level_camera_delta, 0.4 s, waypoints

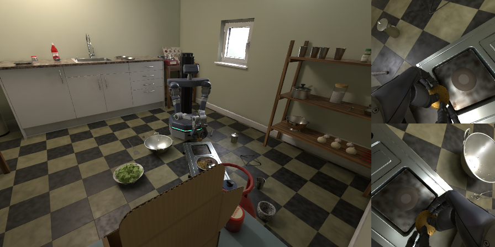R 160 1044 1756, 53 84 9, -80 53 -26, 12, tips 15 34 125, 21 59 125, 3 63 136, -13 60 122, -28 62 109. L 214 1042 1771, -51 84 -19, -82 -54 -18, 18, tips 15 -34 125, 22 -64 125, -2 -69 125, -13 -59 121, -28 -62 109. Base. Camera 1241, 1 44 90, 100 -3 0

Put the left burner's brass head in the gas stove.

R502499501500499499488i500501501m501489497r500501500l500500500 L497500499500500501496t500500500i500499501m502508498r500501499l500500500 B561472506
